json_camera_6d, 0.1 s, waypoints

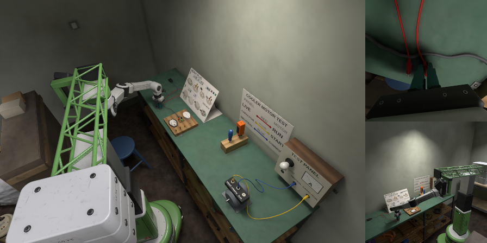R -207 -130 1992, 8 72 69, 89 27 -38, 11. Base. Camera 1336, -10 -69 -72
{"arm": {"position": [-0.207, -0.130, 1.992], "rotation": [0.457, -0.640, 0.618, 0.886, 0.266, -0.380], "gripper": 0.011}, "base": [0.000, 0.000, 0.000]}

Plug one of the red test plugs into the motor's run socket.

{"arm": {"position": [-0.211, -0.152, 1.967], "rotation": [0.458, -0.637, 0.620, 0.886, 0.266, -0.380], "gripper": 0.000}, "base": [0.000, 0.000, 0.000]}
